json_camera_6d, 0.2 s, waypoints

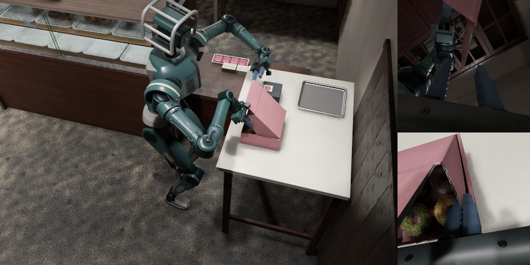R 262 -40 1789, 64 62 46, -31 75 -58, 1. L 307 -288 1851, -30 74 -61, 64 -32 -70, 33. Base. Camera 2300, -4 -65 -76
{"right": {"position": [0.262, -0.040, 1.789], "rotation": [0.706, -0.230, -0.669, -0.310, 0.749, -0.585], "gripper": 0.001}, "left": {"position": [0.307, -0.288, 1.851], "rotation": [0.711, 0.596, 0.374, 0.638, -0.323, -0.698], "gripper": 0.033}, "base": [0.000, 0.000, 0.000]}

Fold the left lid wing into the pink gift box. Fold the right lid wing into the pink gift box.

{"right": {"position": [0.262, -0.040, 1.790], "rotation": [0.708, -0.228, -0.668, -0.309, 0.751, -0.584], "gripper": 0.004}, "left": {"position": [0.302, -0.276, 1.839], "rotation": [0.711, 0.595, 0.375, 0.638, -0.321, -0.700], "gripper": 0.030}, "base": [0.000, 0.000, 0.000]}
